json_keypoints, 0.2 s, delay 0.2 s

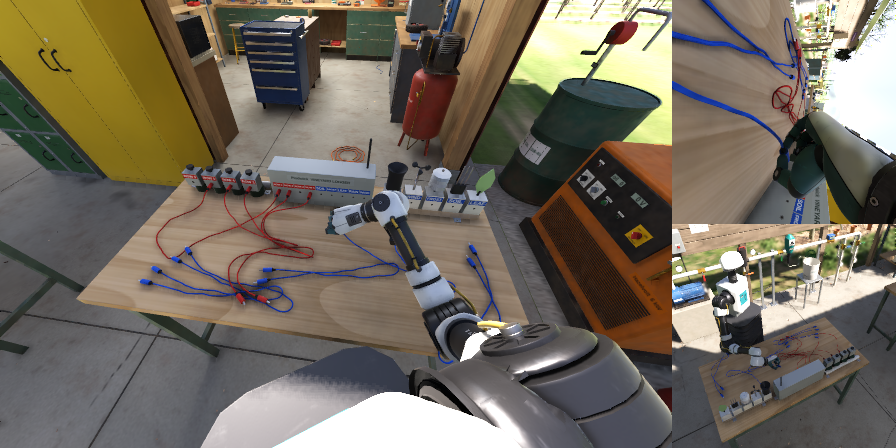R 541 -220 55, 73 14 -67, -20 98 -1, 3, tips 18 34 106, 18 59 108, 7 45 63, -10 43 56, -22 42 51. Base. Head -22 48. Camera 70 -34 635, 61 -25 -75, -37 -93 0
{"arm": {"points": [453.7, -237.6, 135.3, 543.1, -231.6, 54.6, 538.6, -209.2, 54.5], "thumb": [17.7, 33.9, 106.2], "index": [18.1, 58.6, 108.1], "middle": [6.7, 45.1, 62.8], "ring": [-10.0, 43.2, 56.2], "little": [-21.7, 41.7, 50.6]}, "base": [0.0, 0.0, 0.000], "head": [-0.383, 0.838]}

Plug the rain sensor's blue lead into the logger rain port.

{"arm": {"points": [470.0, -183.5, 145.6, 553.9, -215.4, 65.3, 558.8, -196.0, 65.2], "thumb": [19.7, 49.9, 97.2], "index": [22.2, 42.6, 98.1], "middle": [6.7, 45.4, 62.9], "ring": [-10.1, 43.5, 56.1], "little": [-21.1, 41.2, 51.4]}}
